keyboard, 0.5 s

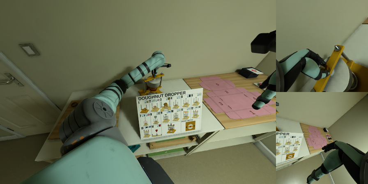R 299 173 159, 0 100 0, 79 0 61, 81, tips 13 -10 103, 18 89 104, 3 90 105. L 114 414 631, 1 100 1, 10 1 -99, 18, tips 13 -23 104, 17 -54 105, 3 -55 105. Base. Head 52 41. Camera 655, -3 69 73, 100 4 0

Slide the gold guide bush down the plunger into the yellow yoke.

L> d2 f1 s3 x15
